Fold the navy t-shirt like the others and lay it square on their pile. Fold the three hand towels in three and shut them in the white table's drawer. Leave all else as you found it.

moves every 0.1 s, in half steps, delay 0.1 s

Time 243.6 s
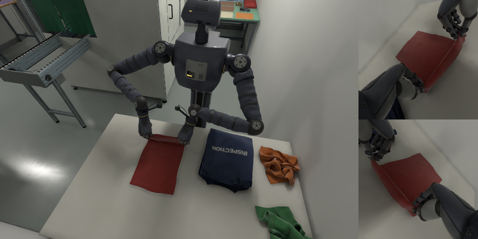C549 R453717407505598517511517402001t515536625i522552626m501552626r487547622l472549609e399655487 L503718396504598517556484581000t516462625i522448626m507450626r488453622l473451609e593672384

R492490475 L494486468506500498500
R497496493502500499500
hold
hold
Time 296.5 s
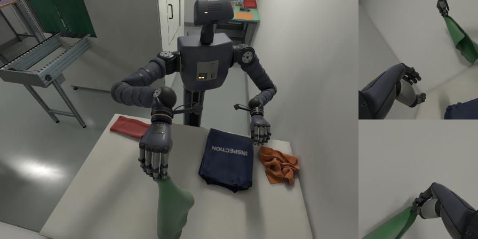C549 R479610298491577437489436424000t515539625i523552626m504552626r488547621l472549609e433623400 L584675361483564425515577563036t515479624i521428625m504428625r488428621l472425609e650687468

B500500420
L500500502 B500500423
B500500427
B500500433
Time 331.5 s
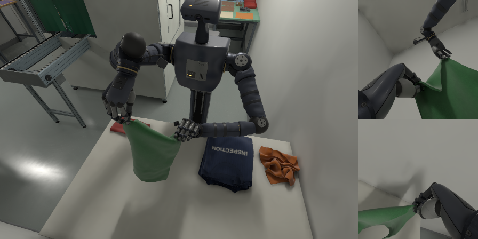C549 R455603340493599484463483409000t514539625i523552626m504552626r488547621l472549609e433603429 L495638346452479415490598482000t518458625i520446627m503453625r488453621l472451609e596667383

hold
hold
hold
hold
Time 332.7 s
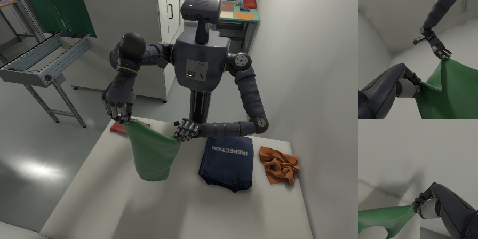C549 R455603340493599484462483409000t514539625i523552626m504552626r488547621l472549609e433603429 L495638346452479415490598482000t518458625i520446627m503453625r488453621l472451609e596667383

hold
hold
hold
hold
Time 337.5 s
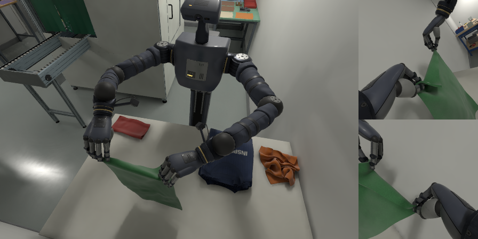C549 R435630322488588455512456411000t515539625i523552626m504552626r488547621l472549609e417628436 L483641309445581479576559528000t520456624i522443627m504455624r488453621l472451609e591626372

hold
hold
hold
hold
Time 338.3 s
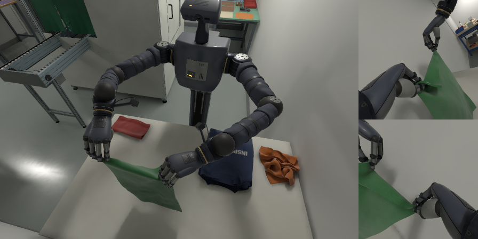C549 R435630322488588455512456411000t515539625i523552626m504552626r488547621l472549609e417628436 L483641309445581479576559528000t520456624i522443627m504455624r488453621l472451609e591626372

hold
hold
hold
hold
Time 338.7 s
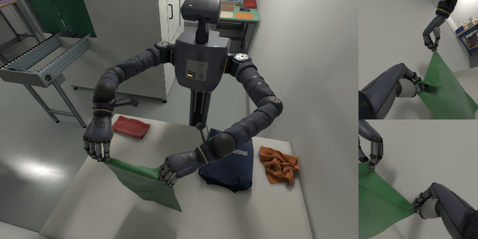C549 R435630322488588455512456411000t515539625i523552626m504552626r488547621l472549609e417628436 L483641309445581479576559528000t520456624i522443627m504455624r488453621l472451609e591626372

hold
hold
hold
hold
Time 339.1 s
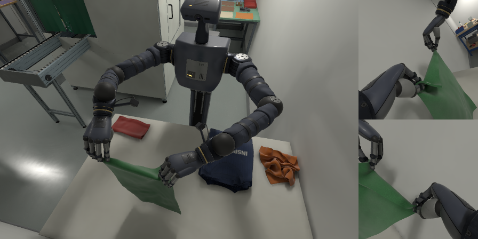C549 R435630322488588455512456411000t515539625i523552626m504552626r488547621l472549609e417628436 L483641309445581479576559528000t520456624i522443627m504455624r488453621l472451609e591626372

hold
hold
hold
hold
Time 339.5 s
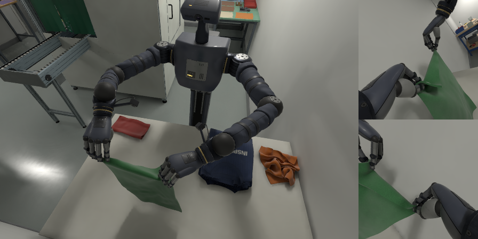C549 R435630322488588455512456411000t515539625i523552626m504552626r488547621l472549609e417628436 L483641309445581479576559528000t520456624i522443627m504455624r488453621l472451609e591626372

hold
hold
hold
hold
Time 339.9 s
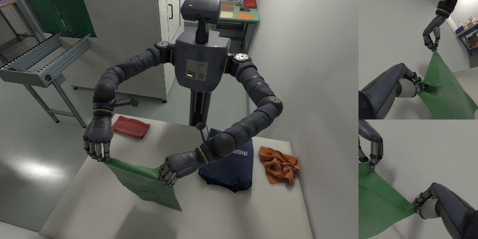C549 R435630322488588455512456411000t515539625i523552626m504552626r488547621l472549609e417628436 L483641309445581479576559528000t520456624i522443627m504455624r488453621l472451609e591626372

hold
hold
hold
hold
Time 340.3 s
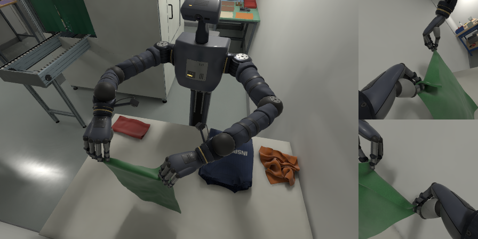C549 R435630322488588455512456411000t515539625i523552626m504552626r488547621l472549609e417628436 L483641309445581479576559528000t520456624i522443627m504455624r488453621l472451609e591626372

hold
hold
hold
hold
hold
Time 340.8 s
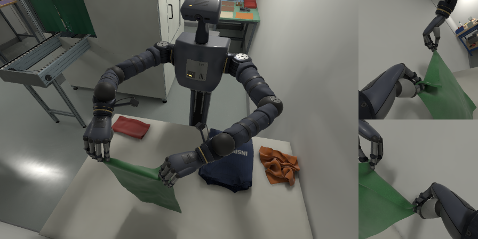C549 R435630322488588455512456411000t515539625i523552626m504552626r488547621l472549609e417628436 L483641309445581479576559528000t520456624i522443627m504455624r488453621l472451609e591626372

hold
hold
L498506501502502499500
R498500501 L495512503501504497500
L493520503499504498500
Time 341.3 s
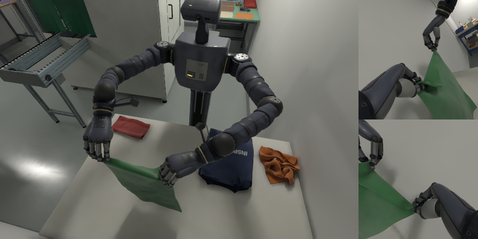C549 R435630322488588455512456411000t515539625i523552626m504552626r488547621l472549609e417628436 L483641309445581480576559528000t520456624i522443627m504455624r488453621l472451609e591627372

R498502501 L495522503499504498500
R500504500 L497526499501504497500
R501506502 L498530501502506499500
R502518508502500499500 L501536506500506500500
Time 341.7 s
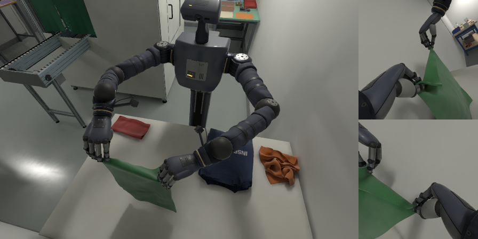C549 R434630322488588455512456411000t515539625i523552626m504552626r488547621l472549609e417628437 L482646309446582482578557526000t520456624i522443627m504455624r488453621l472451609e589630372

R502532514504500498500 L504542514501504497500
R506544522504500500500 L506544522501504497500
R508552527504498500500 L506546528501504497500
R508552532504498498500 L509544529499504498500e524516504
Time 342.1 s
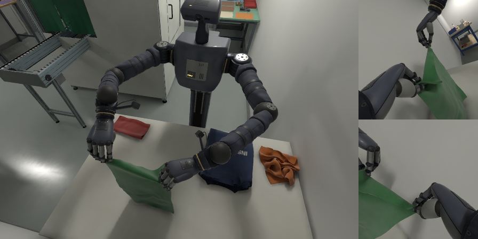C549 R435637324489589457512458410000t515539625i523552626m504552626r488547621l472549609e415632439 L482655312446583484579556523000t520456624i522443627m504455624r488453621l472451609e590635372

R508550532505500497500 L508544532501506497500e522514505
R508546536506500499500 L509542533
R510546540506500499500 L508542536501504497500
R510546541506500499500 L511540537501504497500
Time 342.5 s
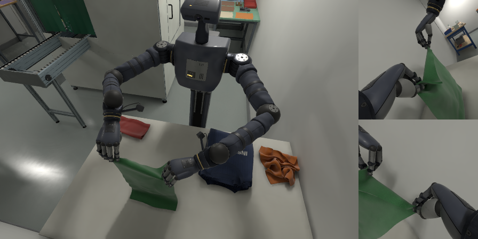C549 R437646330490591459512460409000t515539625i523552626m504552626r488547621l472549609e411638444 L484663318447583486581555521000t520456624i522443627m504455624r488453621l472451609e595639373

R511546543505500497500 L510540540501506497500
R513546547505500497500 L511540539
R512546550506500499500 L510540541499504498500
R513546551506500499500 L511540543501506497500
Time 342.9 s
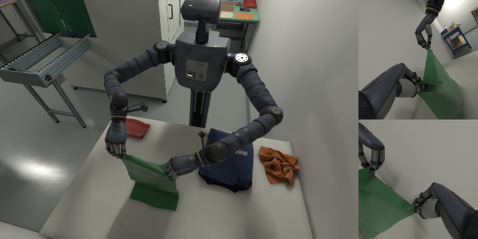C549 R439657341491592463511464407000t515539625i523552626m504552626r488547621l472549609e408643451 L486673327448584488582554519000t520456624i522443627m504455624r488453621l472451609e600642375

R513546551505500497500e483514539 L511538543501506497500e520506506
R514546553505500497500e483512539 L511538543501504497500
R514544553506500499500 L511534543501504497500
R514544553506498499500 L510536546501504497500
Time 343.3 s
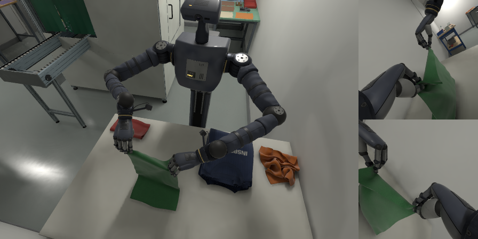C549 R442667352492594466511467406000t515539625i523552626m504552626r488547621l472549609e404646459 L489681336449585490584552516000t520456624i522443627m504455624r488453621l472451609e605644376

R514544553506498499500 L512536545501504497500
R514544553505500497500 L512536545501506497500
R513542551505500497500 L511534543
R513542551506500499500 L509534542499504498500
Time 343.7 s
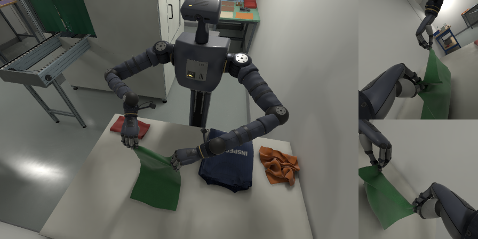C549 R445677363492595470511471405000t515539625i523552626m504552626r488547621l472549609e401650467 L491689345450586492585551514000t520456624i522443627m504455624r488453621l472451609e609646378

R512542550506500499500 L510532541501506497500
R512542550506500499500 L510534541e511504506
R512542550506500499500 L510532541500504500500e511502506
R514542549508500498500 L510530541500504500500
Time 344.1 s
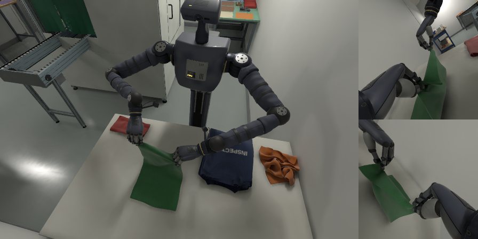C549 R447686374493596474511475404000t515539625i523552626m504552626r488547621l472549609e400653475 L493696354451587494586550511000t520456624i522443627m504455624r488453621l472451609e612647379

R513542551507500497500 L510532541501506497500
R513540551508500498500 L510532541
R514540553508500498500 L510532541499504498500
R513540551508500498500 L510528541500504500500
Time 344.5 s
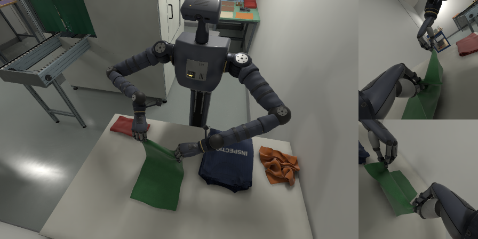C549 R450695385494598479510480403000t515539625i523552626m504552626r488547621l472549609e399654482 L496703363451587495587549509000t520456624i522443627m504455624r488453621l472451609e613647380

R513540551508500498500 L511530543502504499500
R515540551508500498500e494498529 L511530543501504497500
R513538551508500498500 L509528542499506498500
R511538548507500497500 L509526538499506498500
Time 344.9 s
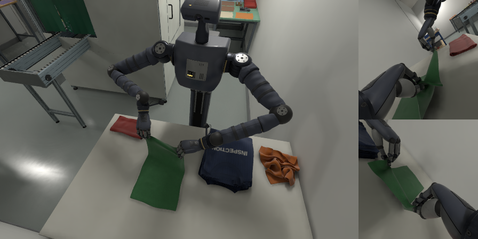C549 R453703396496599484510485402000t515539625i523552626m504552626r488547621l472549609e399655488 L498710372452588497587548506000t520456624i522443627m504455624r488453621l472451609e613644379

R513536547507500497500 L511528539
R512534545506498499500 L511524537501504497500
R511534543506498499500 L508524536501504497500
R510534540508500498500 L506524532499504498500
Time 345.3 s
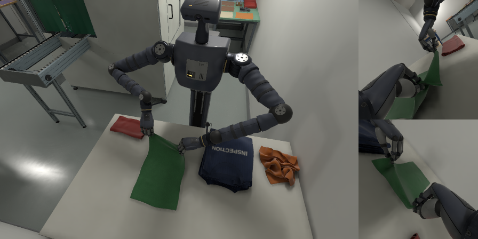C549 R456711406497599489510489401000t515539625i523552626m504552626r488547621l472549609e399656494 L500715380453588498588547503000t520456624i522443627m504455624r488453621l472451609e612643379

R509532538508500498500 L507522530499504498500
R508528536506500499500 L509520529500504500500
R510526535506500499500 L510520531500504500500
R509526533505500497500 L509518529500504500500
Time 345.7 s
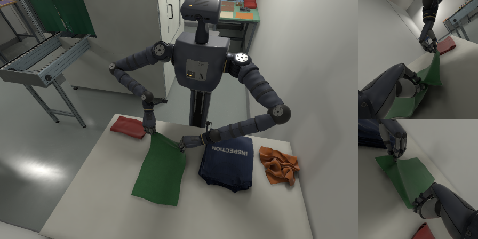C549 R458718415498600494510494401000t515539625i523552626m504552626r488547621l472549609e399656498 L502720387453588499588547501000t520456624i522443627m504455624r488453621l472451609e610644378

R507524530505500497500 L505514526
R504514518 L503510516
L501504506500502500500
L500500500
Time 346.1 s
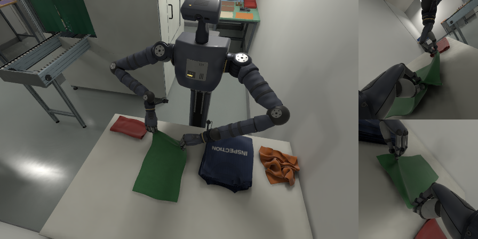C549 R459723421500600497510497401000t515539625i523552626m504552626r488547621l472549609e399657501 L503723392453588500588547499000t520456624i522443627m504455624r488453621l472451609e610646379

hold
R500500500
hold
R501500502 L500498500
hold
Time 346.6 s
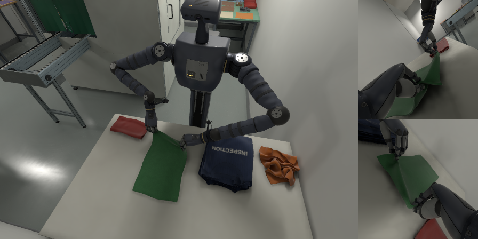C549 R459723421499600497510497401000t515539625i523552626m504552626r488547621l472549609e399657501 L503723392453588501588547499000t520456624i522443627m504455624r488453621l472451609e610646379

L503498501
hold
hold
hold
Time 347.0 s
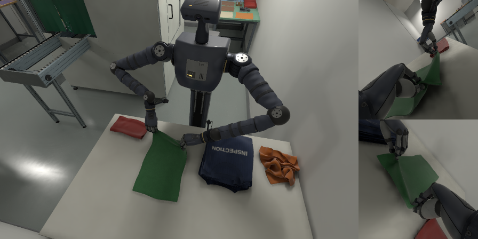C549 R460723421499600497510498401000t515539625i523552626m504552626r488547621l472549609e399657501 L503723392453588501588547499000t520456624i522443627m504455624r488453621l472451609e611646379

R501508506504500500500 L500508504
R503518512506500499500 L502514508500502500500
R503522507 L503518507
R502522504 L501516502
R500522500 L499516498
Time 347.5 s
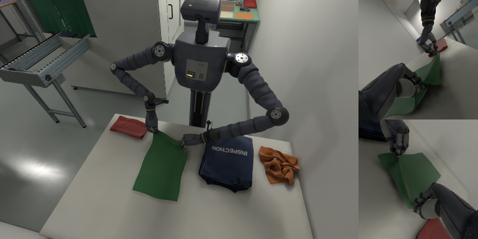C549 R460726422500600500510500401000t515539625i523552626m504552626r488547621l472549609e400658501 L503725393453588501588547498000t520456624i522443627m504455624r488453621l472451609e611648379

R499520498 L499516498
R499512498 L502512499
R499504498
L500500500
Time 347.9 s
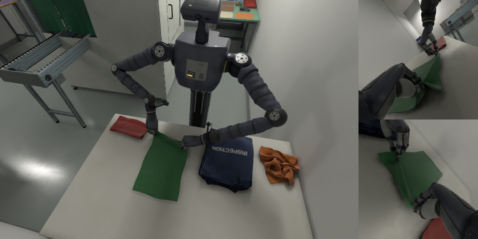C549 R460729422500600500510500401000t515539625i523552626m504552626r488547621l472549609e401660500 L503729393453588501588547498000t520456624i522443627m504455624r488453621l472451609e610651380

hold
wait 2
E502508
E508528
E514550
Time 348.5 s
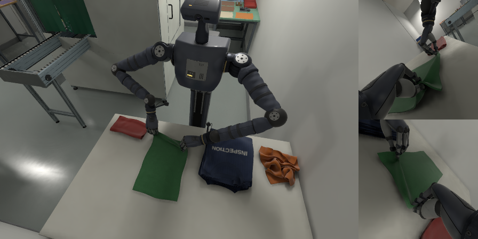C549 R460729422500600500510500401000t515539625i523552626m504552626r488547621l472549609e401660500 L503729393453588501588547498000t520456624i522443627m504455624r488453621l472451609e610651380

E516558
E513544
hold
hold
